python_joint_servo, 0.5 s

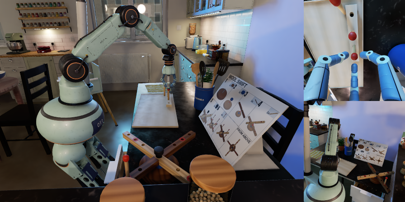R joints -41 41 83 -6 50 74, 427 381 132, 0 1 -100, 87 -50 0, 32, tips 0 -24 147, 21 12 147, -21 12 147. Torso joints 275. Base. Camera 462 -783 527, -12 91 -40, 99 12 -3
arm.servo_j([-0.708, 0.720, 1.442, -0.112, 0.872, 1.298])
arm.gripper.move(0.032)
arm.move_thumb(0.000, -0.024, 0.147)
arm.move_index(0.021, 0.012, 0.147)
arm.move_middle(-0.021, 0.012, 0.147)
torso.move(0.275)
base.move(0.000, 0.000, 0.000)

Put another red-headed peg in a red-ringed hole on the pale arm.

arm.servo_j([-0.705, 0.743, 1.442, -0.115, 0.848, 1.299])
arm.gripper.move(0.001)
arm.move_thumb(0.000, -0.011, 0.147)
arm.move_index(0.011, 0.006, 0.147)
arm.move_middle(-0.010, 0.006, 0.147)
